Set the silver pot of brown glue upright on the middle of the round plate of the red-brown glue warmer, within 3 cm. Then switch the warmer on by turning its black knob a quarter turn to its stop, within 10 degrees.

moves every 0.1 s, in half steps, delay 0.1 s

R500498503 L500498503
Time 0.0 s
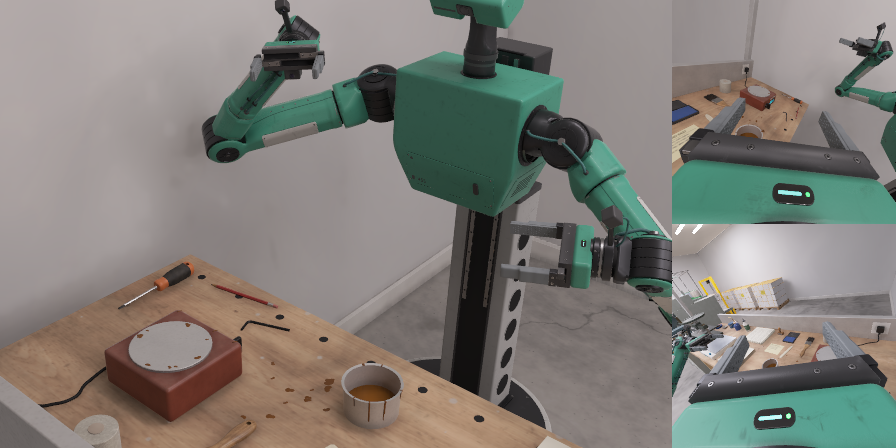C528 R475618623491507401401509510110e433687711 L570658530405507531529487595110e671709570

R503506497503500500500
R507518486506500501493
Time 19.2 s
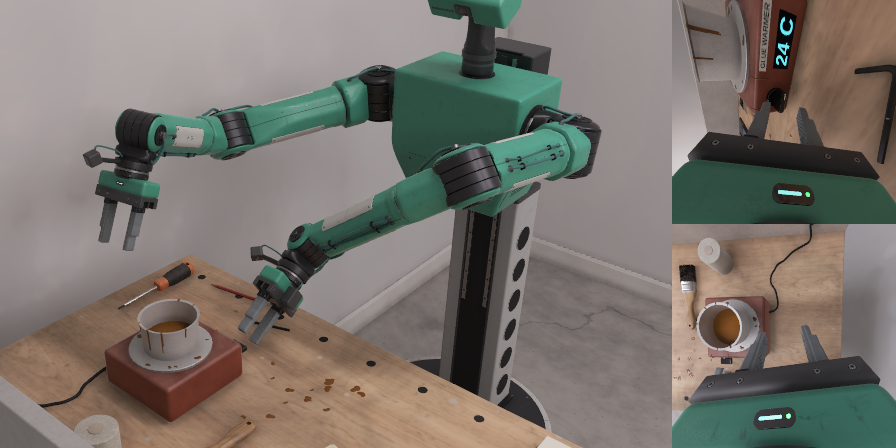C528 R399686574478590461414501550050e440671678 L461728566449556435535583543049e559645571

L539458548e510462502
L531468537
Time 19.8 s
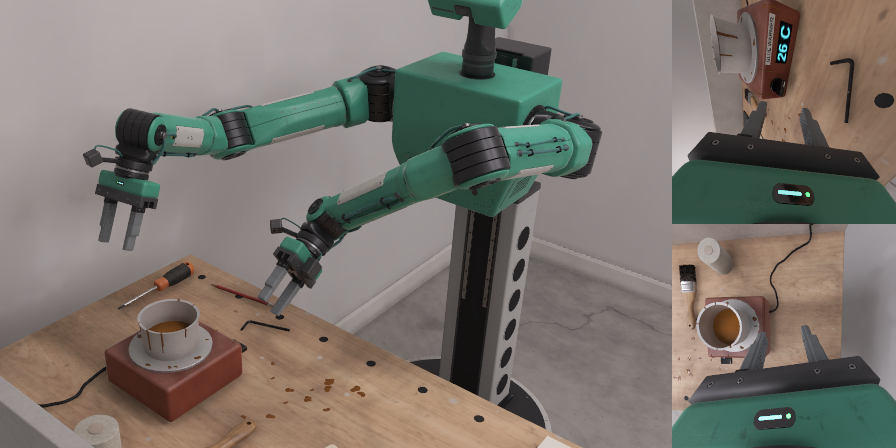C528 R399686574478590461414501550050e440671678 L469720576449556435535583543050e562636571

hold
hold
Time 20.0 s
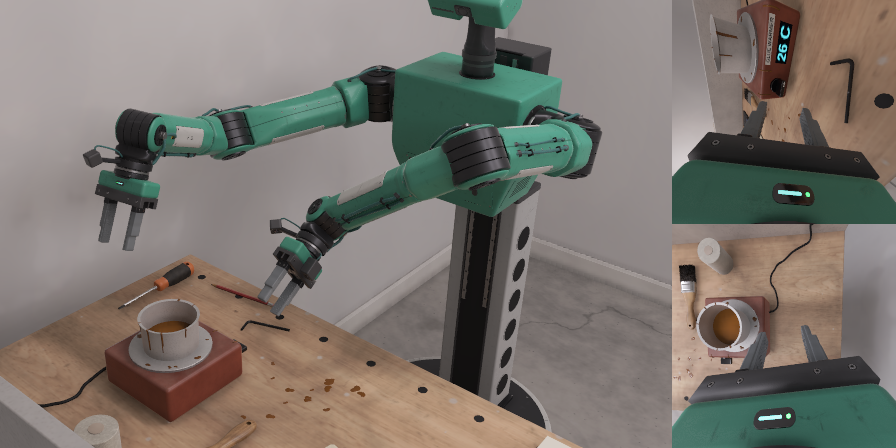C528 R399686574478590461414501550050e440671678 L469720576449556435535583543050e562636571

hold
hold
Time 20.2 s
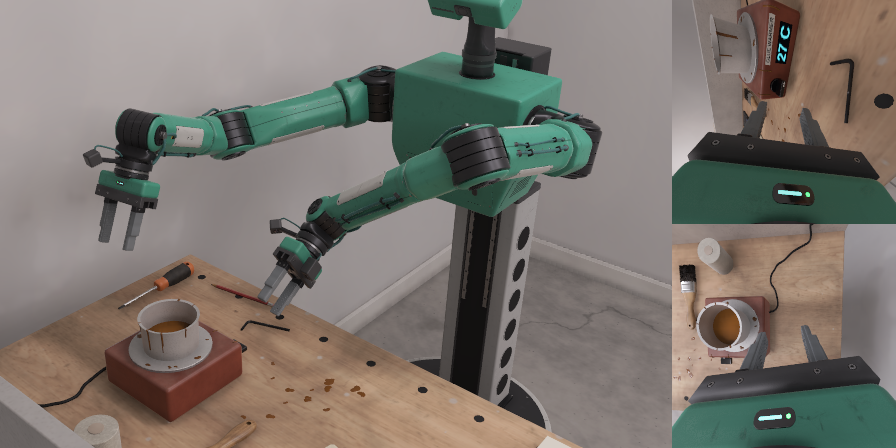C528 R399686574478590461414501550050e440671678 L469720576449556435535583543050e562636571

hold
hold
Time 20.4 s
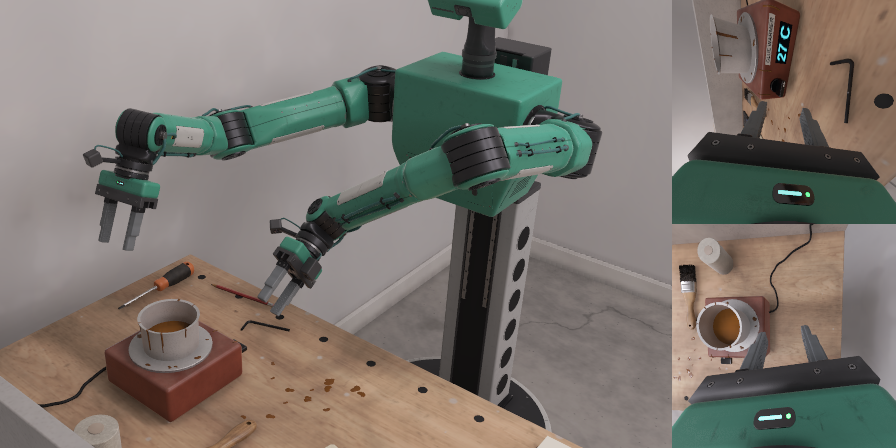C528 R399686574478590461414501550050e440671678 L469720576449556435535583543050e562636571

hold
hold
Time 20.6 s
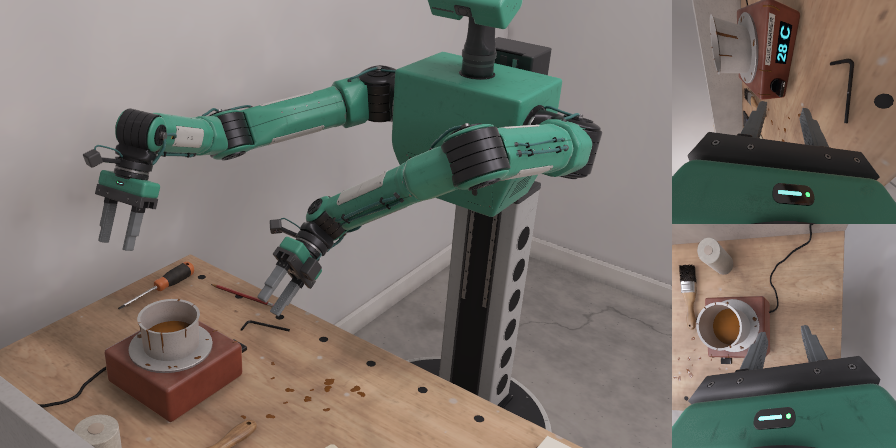C528 R399686574478590461414501550050e440671678 L469720576449556435535583543050e562636571

hold
hold
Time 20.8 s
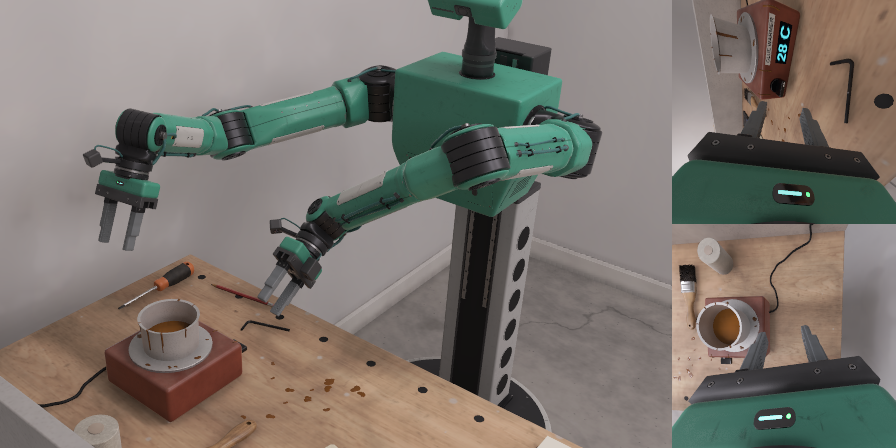C528 R399686574478590461414501550050e440671678 L469720576449556435535583543050e562636571

hold
hold
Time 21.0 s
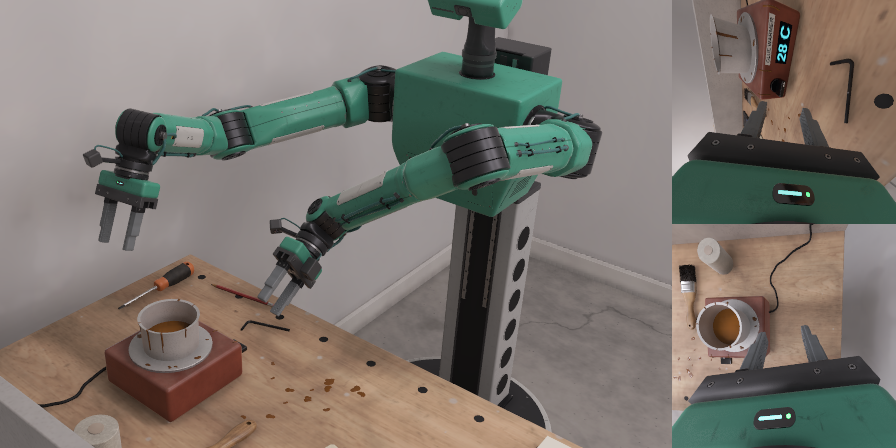C528 R399686574478590461414501550050e440671678 L469720576449556435535583543050e562636571

hold
hold
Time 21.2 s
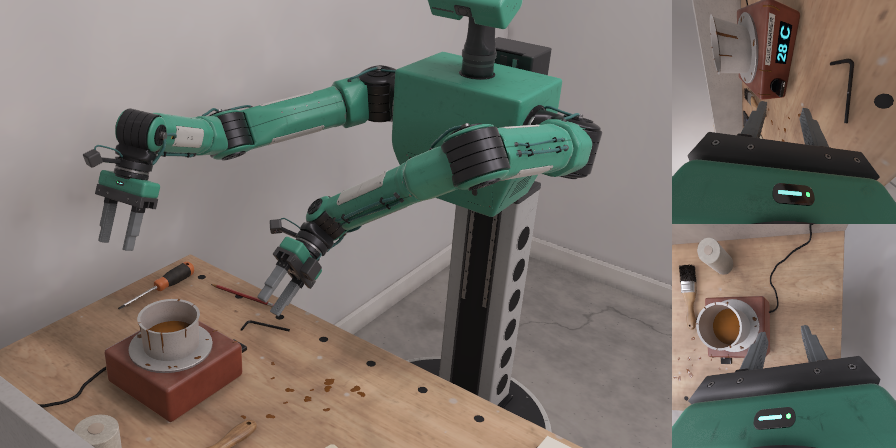C528 R399686574478590461414501550050e440671678 L469720576449556435535583543050e562636571

done
